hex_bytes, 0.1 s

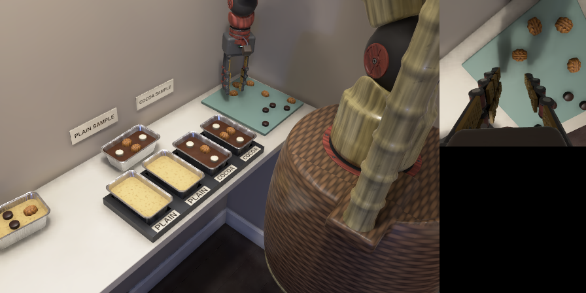R 96 726 1189, 0 100 -1, 95 0 30, 40. Base. Camera 796, 4 64 77, 100 -7 0

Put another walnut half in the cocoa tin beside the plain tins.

86383081C802801823B18800800800
